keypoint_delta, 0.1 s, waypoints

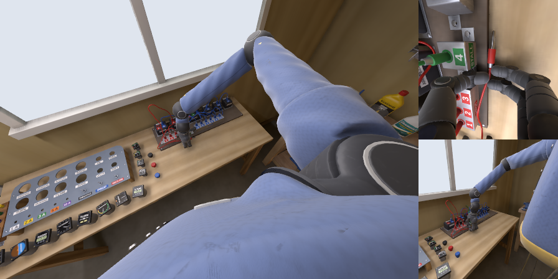R -180 857 552, -13 96 25, 41 28 -87, 0, tips 0 -10 158, 15 14 160, -15 9 160. Base. Head -24 57. Camera 870, 0 84 55, 100 0 0

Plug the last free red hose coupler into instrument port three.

R499490496502500498502500498t500503498i500499500m500497499 B500500500 E501500
